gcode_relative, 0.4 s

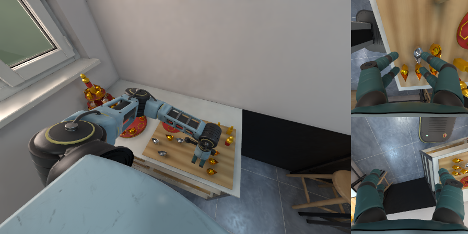R 300 -369 1120, 0 0 -100, 0 100 0, 112, tips 19 -66 131, 19 66 131, -19 66 131, -19 -66 131. L 352 65 865, 0 1 -100, 99 14 0, 43, tips 19 30 131, 19 -30 131, -19 -30 131, -19 30 131. Base. Head 36 52. Camera 114 43 1455, 50 36 -79, 59 -81 0

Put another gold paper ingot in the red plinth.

T1 G91 G1 X0.0 Y-0.3 Z-0.1
T2 G91 G1 X-4.6 Y-56.7 Z-18.5 A0.1 B0.1 C4.4 S43.5
